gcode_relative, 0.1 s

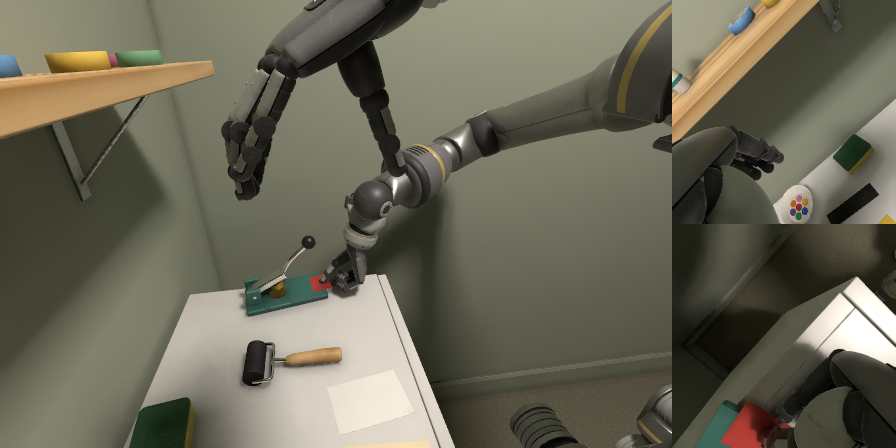R 592 -367 17, 84 -1 -55, -55 1 -84, 0, tips 13 32 105, 14 46 106, 5 36 63, -8 34 55, -18 33 50. L 597 -7 372, 0 0 -100, -100 0 0, 81, tips 13 10 103, 18 -89 104, 3 -90 105, -11 -90 102, -24 -88 86. Camera 609 222 445, -7 -89 -45, -99 10 -6

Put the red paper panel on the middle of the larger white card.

T1 G91 G1 X-1.2 Y0.0 Z0.6 A0.0 B0.0 C0.0 S0.2
T1 M100 (thumb) 0.6 2.8 -1.7
T1 M100 (index) 0.0 -2.4 -2.6
T1 M100 (ring) 0.0 0.0 -1.0
T1 M100 (little) 0.4 0.0 -1.0
